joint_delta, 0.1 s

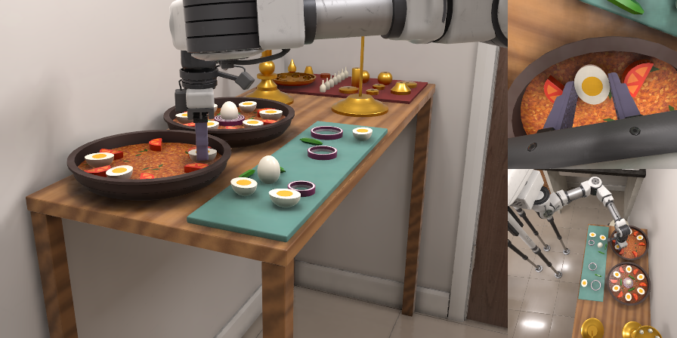R joints -49 90 98 101 -87 -82 -90, 748 -9 54, 1 1 -100, -62 79 0, 40. Torso joints 677. Base. Camera 75 839 411, 52 -78 -35, -84 -54 -2

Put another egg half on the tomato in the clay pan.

R500500500499499499501508
